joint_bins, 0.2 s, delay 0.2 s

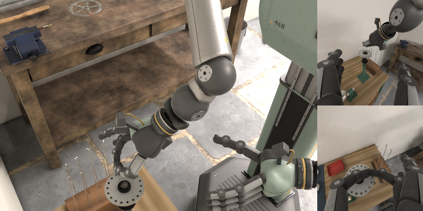R joints 114 -11 -125 73 -70 -11 -75, 710 11 1135, 67 -25 -70, -35 -94 -1, 0, tips 0 -9 129, 23 78 145, 0 5 131, -23 78 145. L joints -47 106 18 130 19 -3 172, 554 175 1192, 68 -70 -20, -71 -70 3, 126, tips 0 76 145, 23 -74 147, 0 -74 147, -23 -74 147. Torso joints 834. Base. Camera 867 410 1761, -40 -57 -72, -83 56 1

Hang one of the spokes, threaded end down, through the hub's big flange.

128 128 128 127 128 128 128 0 128 128 128 128 128 128 128 128 128 128 128 128 128 128 128 128 128 128 128 255 128 128 128 128 128 128 128 128 128 128 128 128 128 128 128 128
